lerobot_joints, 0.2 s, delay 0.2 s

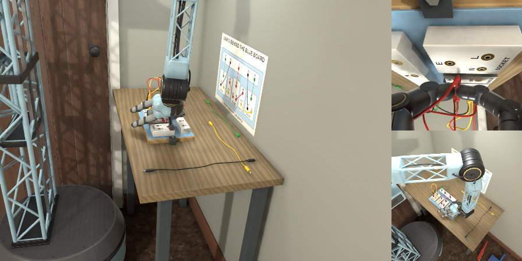R joints 37 84 -3 99 -122 -46 -96, 463 -138 62, 1 71 -71, -100 1 0, 1, tips 0 -15 157, 30 118 163, 0 9 158, -30 119 162. Torso joints 891. Camera 265 -1342 616, 24 86 -44, 97 -23 8
{"j1.pos": 36.8, "j2.pos": 84.1, "j3.pos": -3.1, "j4.pos": 98.8, "j5.pos": -122.4, "j6.pos": -45.9, "j7.pos": -96.2, "grip.pos": 0, "thumb_x.pos": 0.0, "thumb_y.pos": -14.9, "thumb_z.pos": 157.5, "index_x.pos": 30.3, "index_y.pos": 117.8, "index_z.pos": 163.0, "middle_x.pos": 0.0, "middle_y.pos": 9.0, "middle_z.pos": 158.2, "ring_x.pos": -30.3, "ring_y.pos": 119.1, "ring_z.pos": 161.9, "t1.pos": 891.3}

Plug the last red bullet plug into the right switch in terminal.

{"j1.pos": 34.8, "j2.pos": 77.1, "j3.pos": 0.2, "j4.pos": 109.4, "j5.pos": -113.8, "j6.pos": -27.4, "j7.pos": -101.9, "grip.pos": 10, "thumb_x.pos": 0.0, "thumb_y.pos": -19.0, "thumb_z.pos": 157.6, "index_x.pos": 30.3, "index_y.pos": 124.8, "index_z.pos": 157.0, "middle_x.pos": 0.0, "middle_y.pos": 17.8, "middle_z.pos": 160.1, "ring_x.pos": -30.3, "ring_y.pos": 124.0, "ring_z.pos": 157.6, "t1.pos": 891.6}
